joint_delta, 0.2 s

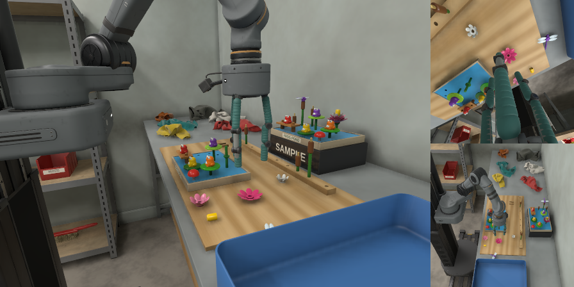R joints -43 83 33 108 -12 45 -61, 448 -121 105, -1 1 -100, 17 -99 -1, 66. Torso joints 763. Base. Camera 219 -595 279, 30 92 -26, 95 -32 -5

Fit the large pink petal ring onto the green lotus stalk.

R514512563492519429496500 B500500500
